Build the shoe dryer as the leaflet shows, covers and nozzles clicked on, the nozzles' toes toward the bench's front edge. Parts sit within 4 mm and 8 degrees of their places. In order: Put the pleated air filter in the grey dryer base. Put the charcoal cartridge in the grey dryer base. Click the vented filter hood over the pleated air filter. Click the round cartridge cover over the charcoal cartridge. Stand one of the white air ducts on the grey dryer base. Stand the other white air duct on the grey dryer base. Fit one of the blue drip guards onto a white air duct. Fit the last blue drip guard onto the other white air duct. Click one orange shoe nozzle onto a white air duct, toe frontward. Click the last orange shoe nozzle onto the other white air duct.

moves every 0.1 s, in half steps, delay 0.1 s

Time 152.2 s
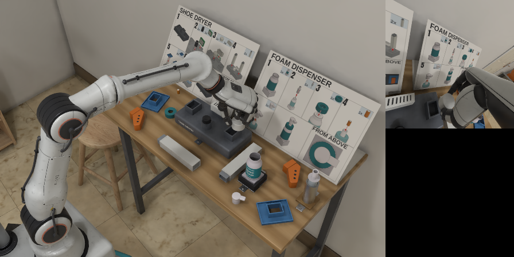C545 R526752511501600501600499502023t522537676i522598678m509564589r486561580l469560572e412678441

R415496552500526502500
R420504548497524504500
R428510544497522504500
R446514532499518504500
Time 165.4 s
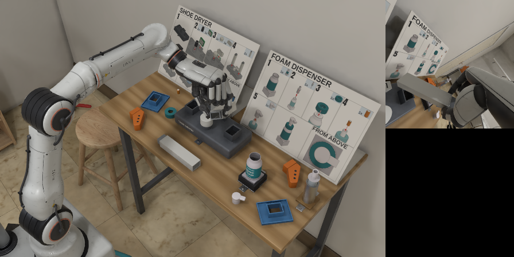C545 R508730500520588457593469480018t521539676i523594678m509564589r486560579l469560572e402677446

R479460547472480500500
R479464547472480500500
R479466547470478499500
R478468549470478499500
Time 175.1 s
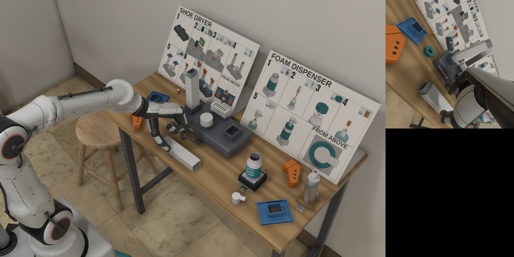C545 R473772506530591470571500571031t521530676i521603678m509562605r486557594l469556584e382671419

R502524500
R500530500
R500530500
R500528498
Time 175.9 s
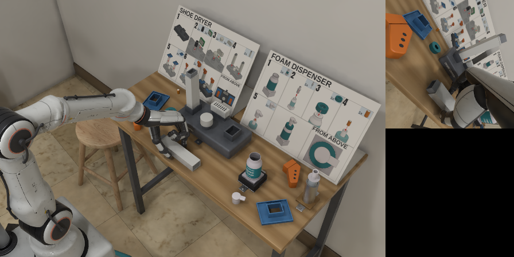C545 R473782506530591470571500571031t521530676i521603678m509562605r486557594l469556584e385671423

hold
Rt500502500i500498500
Rt500507500i500492500
Rt500511500i500488500
Rt500510500i500488500
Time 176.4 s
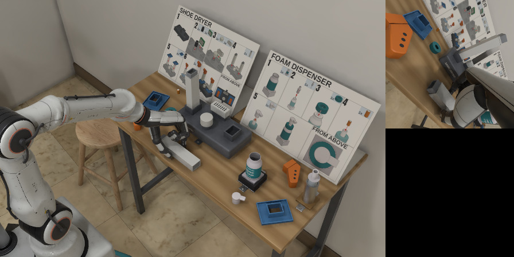C545 R473782507530591470571500571025t521534676i522599678m509562605r486557594l469556584e385671423

Rt500508500i500499500
Rt501508498i502489497m500500499r500500498l501500499
Rt502520494i503478493m500500496r500500496l501501496
Rt503528490i505467488r500500496
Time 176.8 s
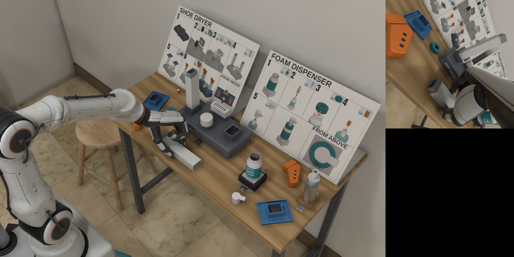C545 R473782507530591470571500571019t521539677i522595678m509562605r486557593l470556584e385671423

Ri504470489m500500495r500500496l501501496
Rt503531490i505468489m500500495r500500496l501501497
Rr500501496l501501497
Rm500500496r500501496l500501497
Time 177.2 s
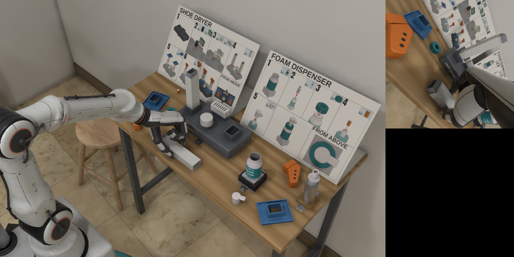C545 R473782507530591470571500571018t521539676i522593678m509562598r486557588l470557579e385671423

Rm500500496r500501496l500501497
hold
R500492498m500500496r500501496l500501497
R500482498m500501496l500501497
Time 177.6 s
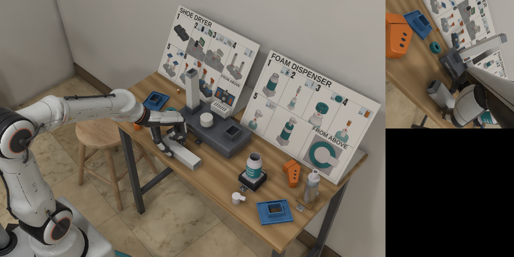C545 R473782506530591470571500571018t521539676i523593678m509562593r486559583l469559575e385671423

R502464498502500500500
R506446499506500503500m500502498r499502498
R512430498509500509500
R519424497512500514500
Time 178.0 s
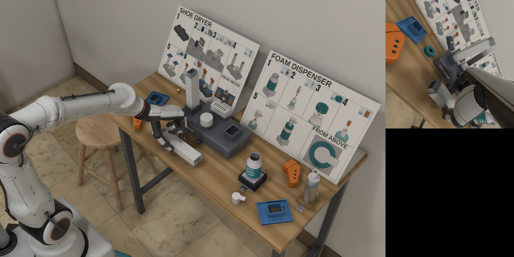C545 R474773507528592472571500571018t521539676i523593678m509564590r486560580l469560573e383671420

R525426498516500517500
R529434496521500521500
R531444495525500524500
R533450495525502524500
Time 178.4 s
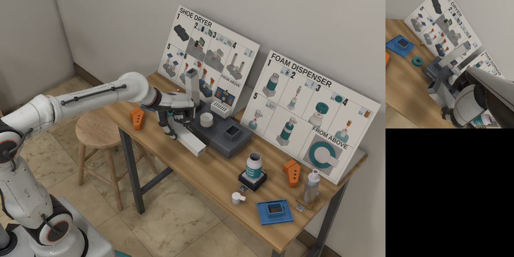C545 R479758507514598485570500571019t521539676i523593678m509564590r486560580l469560572e380671417

R535454497525502524500
R537458498524500526500
R539460496526500526500
R543464497527500524500t504531490m500500499r500501499
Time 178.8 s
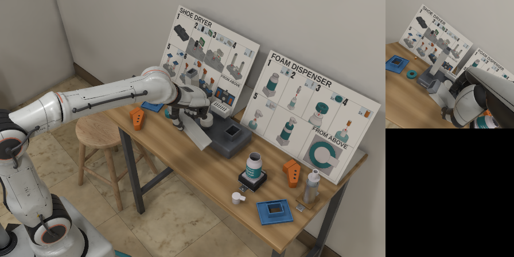C545 R485749508495600504570501571019t521539676i523593678m509564590r486560580l469560572e383671421

R545468499525502524500
R545470499525502524500
R547472499527500524500
R549476497526500526500
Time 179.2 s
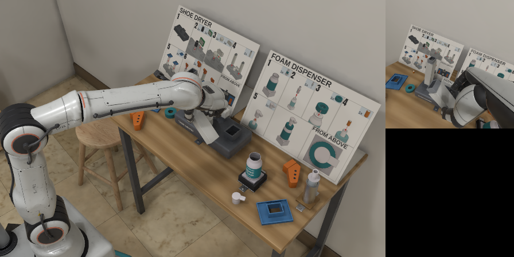C545 R494741509477595522570500571019t522539676i523593678m509564589r486561579l469560572e393672426

R551480500526502526500
R551484500527502524500
R553486500525500524500
R553490500524500526500
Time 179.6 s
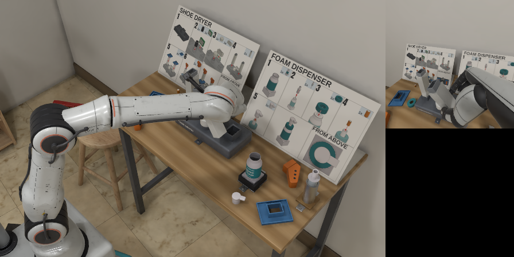C545 R505736510460583539570500571019t522539676i523593678m509564589r486561579l469560572e409676429

R552496502526502526500
R552500502526502526500
R550506502527500524500
R550512502527502524500t505531490
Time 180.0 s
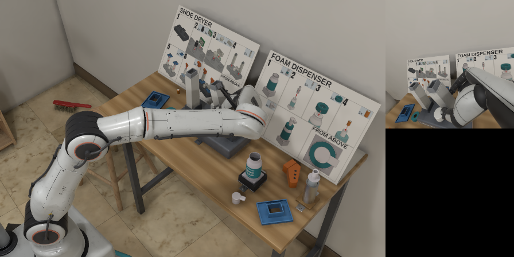C545 R516734512445564553570501572019t522539676i523593678m509564589r486561579l469560572e428684430

R542516502523502524500
R536516502519502519500
R522514501514502514500
R510510502509500509500
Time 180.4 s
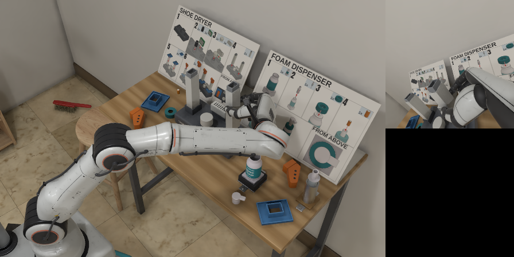C545 R525736512436546562570501572019t523539676i523593678m509564589r486561579l469560572e443694430

R504504501
R500500500502502500500
hold
hold
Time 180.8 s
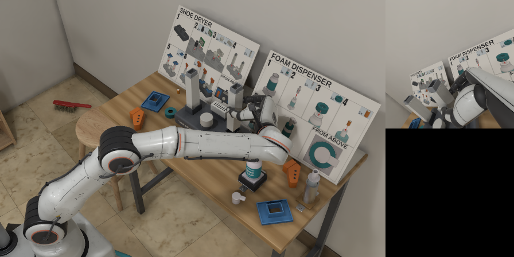C545 R526737513435542563570500571019t523539676i523593678m509564589r486561579l469560572e446697430

hold
hold
R496496501
R494496501
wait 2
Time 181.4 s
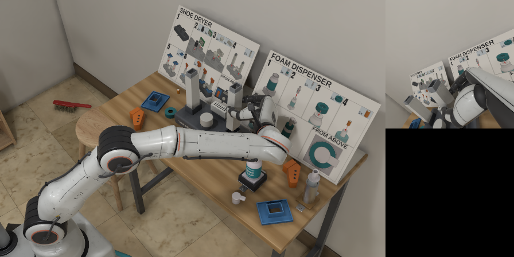C545 R526737513435542564570500571019t523539676i523593678m509564589r486561579l469560572e445697430

hold
R498500500
R498506500500498498500
R498508500
R496508499
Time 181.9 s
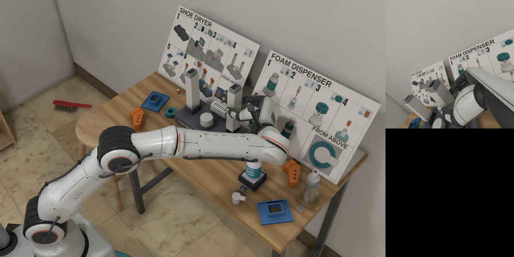C545 R526738513435543563570500572019t523539676i523593678m509564589r486561579l469560572e445697430

R496508499500500498500
R498510500
R498510500
R496510499
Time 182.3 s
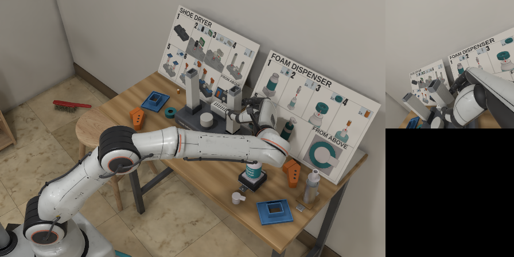C545 R526741513436543563570499572019t523539676i523593678m509564589r486561579l469560572e446697431

R496508499
R498508500
R498510500
R498510500
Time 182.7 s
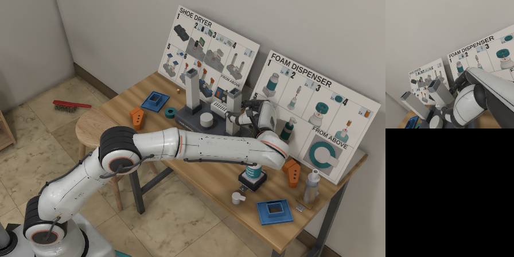C545 R526743513435543563570499572019t523539676i523593678m509564589r486561579l469560572e446697431

R498508500i504470490
R498508500
R498508500
R498510500
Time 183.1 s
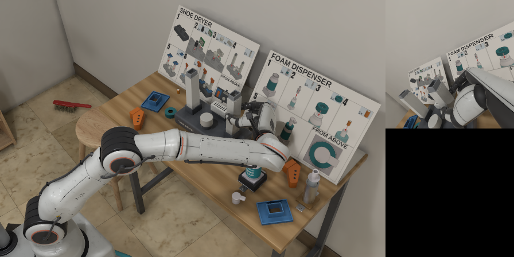C545 R526746513435543563570499572019t523539676i523594678m509564589r486561579l469560572e446698431

R498510500
R498508500
R498508500
R498510500
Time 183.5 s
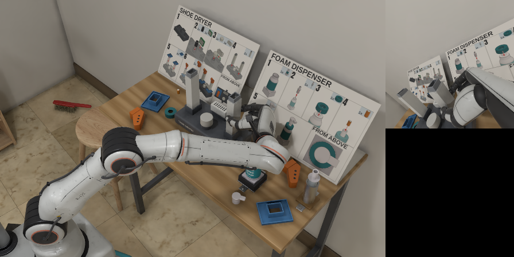C545 R526748513435543563570499572018t523539676i523594678m509564589r486561579l469560572e447699431

R498508500
R498506498
hold
R498498500
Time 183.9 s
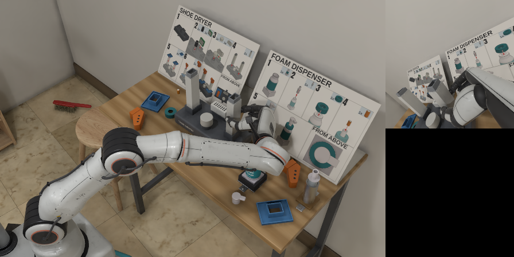C545 R526749513435543563570499572019t524539676i524593678m509564589r486561579l469560572e447699431

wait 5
Rt501525493i502475492
Rt500510498i500490498
Rt500499500i500501500
Ri501501500
Rt501499500i501502500
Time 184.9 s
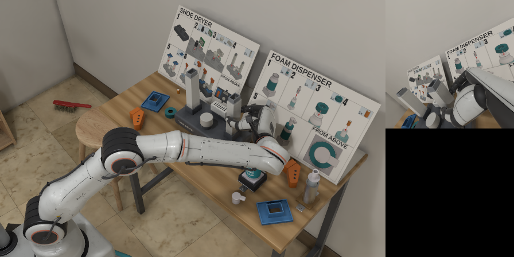C545 R526749513435543563570499572020t523538676i523594678m509564589r486561579l469560572e447699431

Rt500498500i500502500
hold
Ri500501500
Rt499498500i500502500m500499503r500499502l500499502
R501494494t498495500i499505500m500498509r500498506l501497504
R508488487i498505500m500497511r500498505l501497508
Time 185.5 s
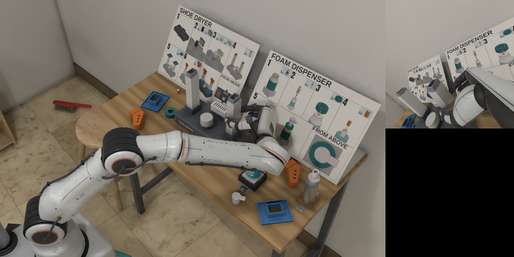C545 R526749513435543563570499572025t524535676i524598678m509564589r486561580l469559573e447699431

R520482475m500498510r500498509l500499505
R530476464498500500500t499498500m500500508r500500505l500499503
R534472449496504497500t499499500r500501505l500500502
R534470434492510497500t499498500i499502500r500500503l501500502
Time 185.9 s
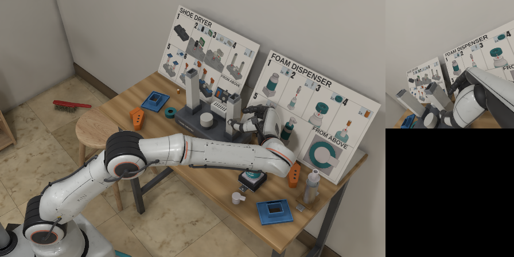C545 R530746508436544563570500572030t522530676i522602678m509561602r486558589l469557579e450701429

R529478417487518494500m500501501l501500502
R525490407483524491500r500499502l501500502
R523500402483524491500r500499502l500500502
R524512400481524491500l500500502
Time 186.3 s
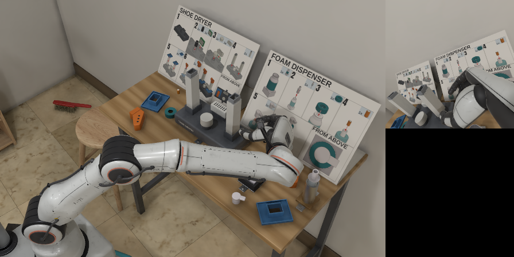C545 R538742491446552566578502562033t522529676i521604678m509562605r486558592l470556582e446697422

R524520400479526491500
R521524404481526489500l501499501
R521532406479524489500l501499501
R520540410479524491500
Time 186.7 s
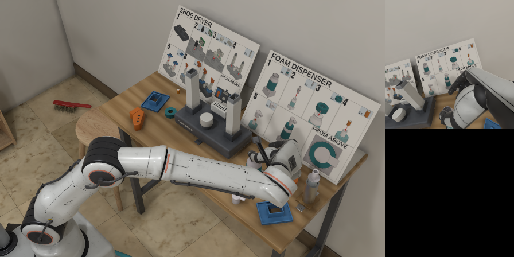C545 R545747470463564568589504545034t521528676i521605678m509562605r486557594l469556584e439691416

R519546416479524491500
R516554422479526491500
R514560433481524491500
R511562445481522491500
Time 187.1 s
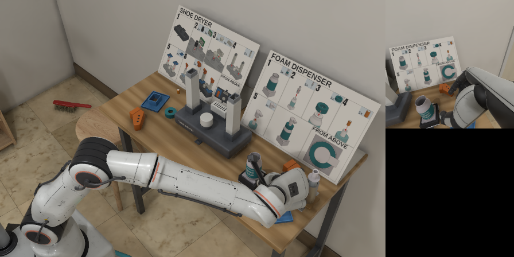C545 R551758450480575563596503527034t521528676i521605678m509562605r486557594l470555584e434687413

R506550464485518492500
R501534480491512495500
R499518492
hold
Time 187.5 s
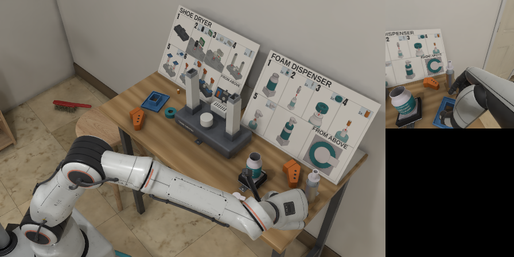C545 R554770441492581558599500514034t521528676i521605678m509562605r486557594l470555585e431686412

hold
R498498502498500500500
R498498502
hold
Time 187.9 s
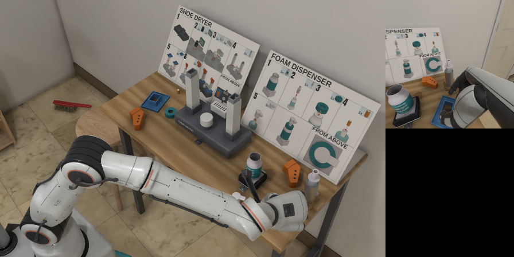C545 R554771440492582557599500513034t521528676i521605678m509562605r486557594l470555585e431686412

R498504502
R498512502
R496522501
R496528499
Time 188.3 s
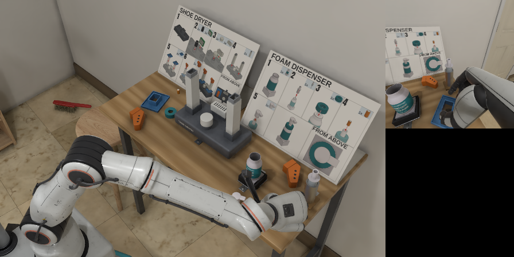C545 R554772441492582557599500514034t521528676i521605678m509562605r486557594l470555585e431686412

R496530499
R498528500
R498520502
R498512500
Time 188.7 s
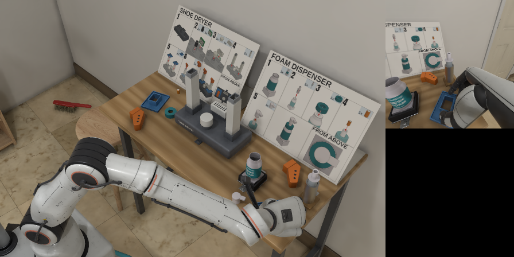C545 R554779441492582557599500514034t521528676i521605678m509562605r486557594l470555585e433687412

R498504500
hold
hold
Rt500502500i500497500
Rt500507500i500491500
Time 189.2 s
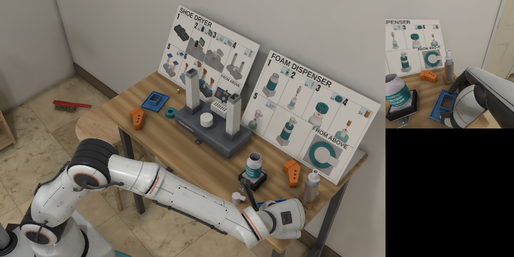C545 R554781441492582557599500514034t521528676i521605678m509562605r486557594l470555585e434688412

Rt500511500i500487500
Rt500511500i500488500
Rt500502500i501495499
Rt501515496i503483495m500500497r500500497l500501497
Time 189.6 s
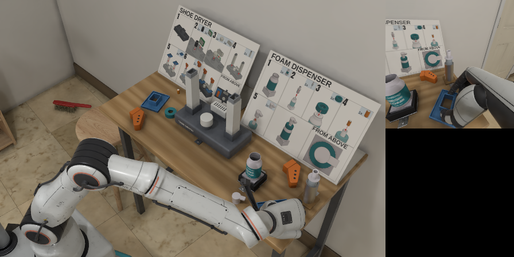C545 R554780441492582557599500513025t521534677i521598679m509562605r486557594l470555585e434687412

Rt502527492i504472490m500499495r500500496l501500496
Rt503532490i505469489m500500495r500500496l501501496
Rt503534490i505468489m500500495r500500496l501501496
Ri505468490m500500496r500500496
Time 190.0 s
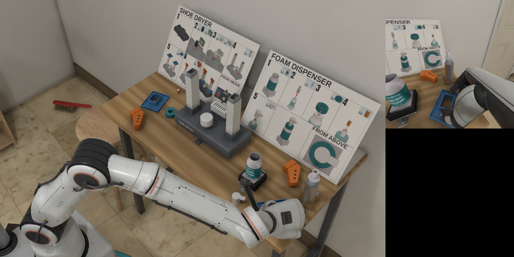C545 R554781441492582557599500514024t521534676i522596678m509562600r486557590l470556580e434688412

Rm500500496r500500496l500501497
Rm500500496r500501496l500501497
Rm500500496r500501496l500501497
Rm500500496r499501496l500501497
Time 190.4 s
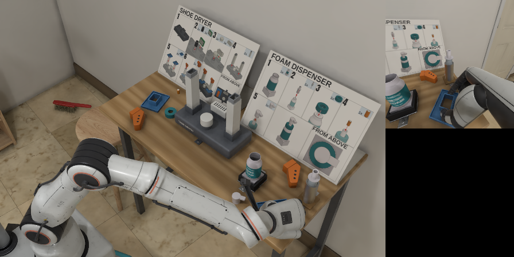C545 R554781441492582557599500514024t521534676i522596678m510562595r486558585l470558576e434688412

R498490502m500501496r499501496l500501497
R498482502
R497464504
R495446507498496500500m500501499r500502499l500501499
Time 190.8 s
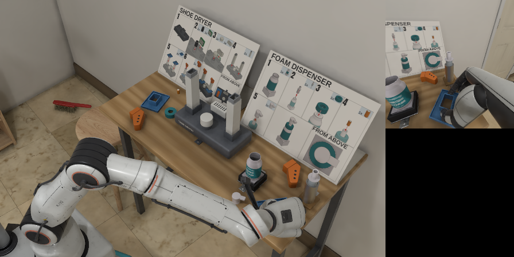C545 R554778441492582557599500513024t521534676i521596678m510563590r486558581l469559573e433687412

R491426519500490500500
R487416530500486500500
R485410542500484500500r499502499
R482410554500482500500
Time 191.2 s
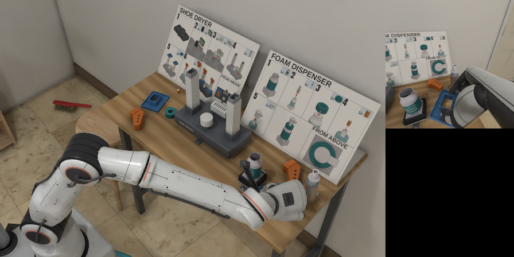C545 R552762446488582556598500521024t521534676i521596678m510564589r486560580l469560572e429684413

R478414561500480500500
R476416565500480500500
R473420569502480500500
R473422573502480500500
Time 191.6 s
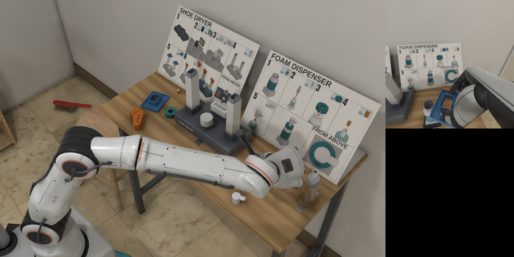C545 R547744459481583553594499534024t521534676i521596678m510564589r485561579l469560572e427683417

R472428577502480502500
R472432577502480502500
R471436581502480500500
R469440582502480500500
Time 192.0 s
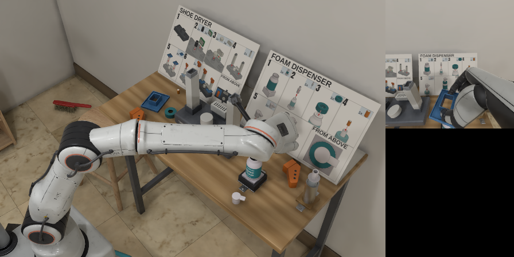C545 R540729476473582550588500548024t521534676i521596678m510564589r485561579l469560572e427682421

R468442588502480500500
R468450588502482500500
R466462592500482500500
R464474592502480500500
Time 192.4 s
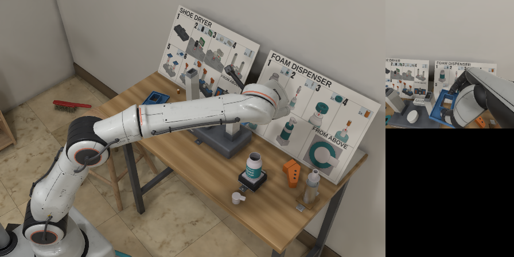C545 R533717495466582545580500560024t521534676i521596678m510564589r485561579l469560572e429684427

R467490584502482500500
R473506571502486500500
R480512548502490500500
R488512526502494500500
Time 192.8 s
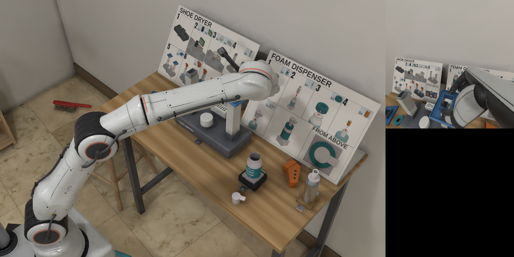C545 R526717512460583540572500570024t521534676i521596678m510564589r485561579l469560572e432687433

R495506509
hold
R498498500502500500500
hold
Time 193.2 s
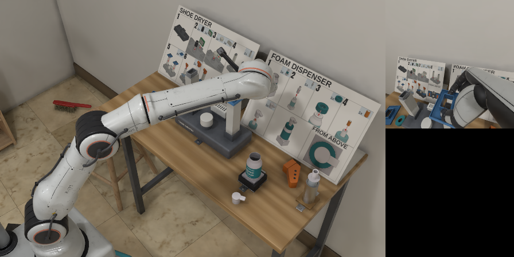C545 R525718514459582540571500571024t521534676i521596678m510564589r485561579l469560572e433687434

hold
R498502498
R498506500500498500500
R498510500
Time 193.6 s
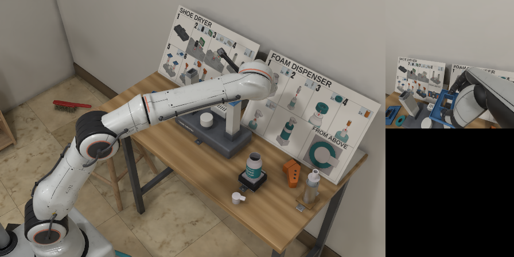C545 R525719514459582540570500571024t521534676i521596678m510564589r485561579l469560572e433687434

R498510500
R498508500
R498508500
R498510500
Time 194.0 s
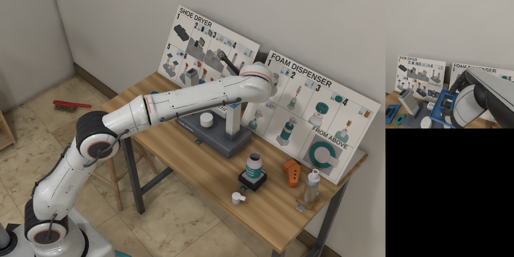C545 R525721514459582540570500572024t521534676i521596678m510564589r485561579l469560572e433687434

R498508500
R498506500
R498508498
R498510498
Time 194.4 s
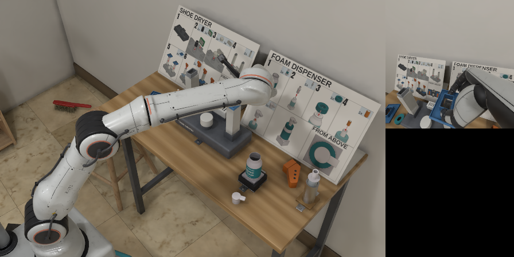C545 R525723514459582540570500572024t521534676i521596678m510564589r485561579l469560572e433687434

R498510498
R496508499
R496508499
R498508500
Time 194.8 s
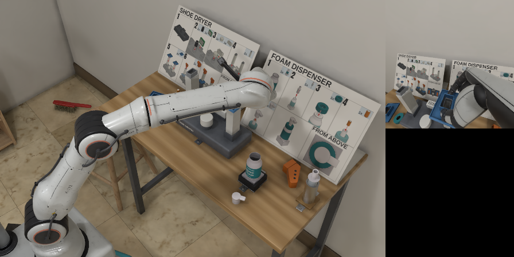C545 R525726514459582540570500572024t521534676i521596678m510564589r485561579l469560572e432687434

R498508500
R498508500
R498508500
R498508500
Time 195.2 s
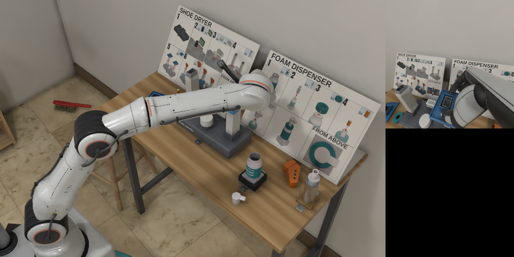C545 R525728514459582540570500572024t521534676i521596678m510564589r485561579l469560572e432687434

hold
R498500498
hold
hold
R498510500
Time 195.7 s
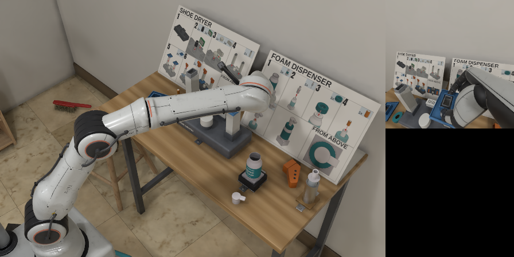C545 R525729514459582540570500572024t521534676i521596678m510564589r485561579l469560572e432687434

R498526500
R498544500
R496554499
R496558497
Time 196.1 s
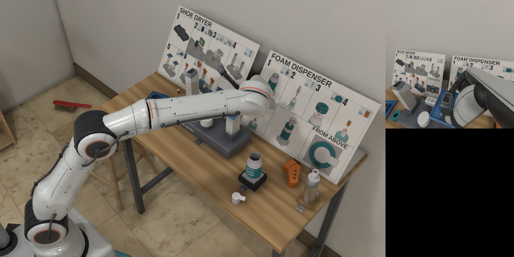C545 R525735514459582540570500572024t521534676i521596678m510564589r485561579l469560572e432687434

R498560498
R498562498498500500500
R498558500
R496552499
